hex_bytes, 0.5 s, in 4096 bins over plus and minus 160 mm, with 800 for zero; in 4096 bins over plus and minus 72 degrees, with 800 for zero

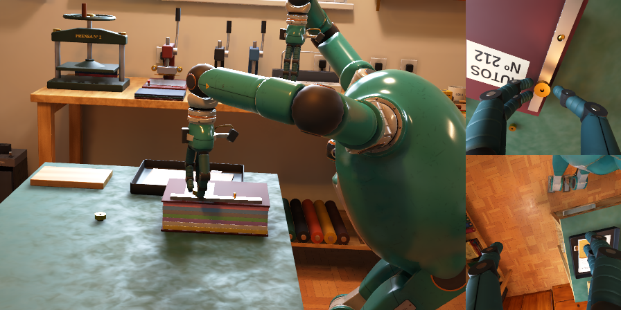R 189 257 1961, 0 100 0, -21 0 -98, 126, tips 0 -75 146, 12 74 147, -12 74 147. L -53 437 1393, -1 100 0, 27 0 -96, 31, tips 0 24 146, 12 -24 146, -12 -24 147. Base. Camera 538, 1 25 97, 100 -5 0

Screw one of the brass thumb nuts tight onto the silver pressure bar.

8008008008008008000008008008008008008008008008008167EB8028077F9181C01800800800800800800800800800800800800
